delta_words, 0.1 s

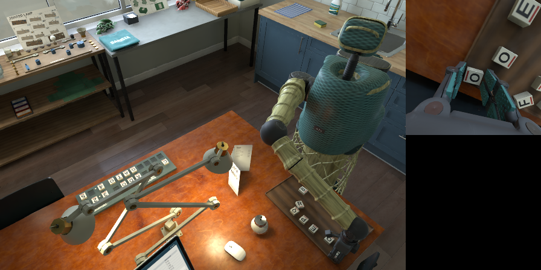R 554 1267 512, 0 100 0, 68 0 73, 43. Base. Camera 1301, -2 71 71, 100 3 0

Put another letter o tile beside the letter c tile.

R right 0 cw 1 close 22 B500500500
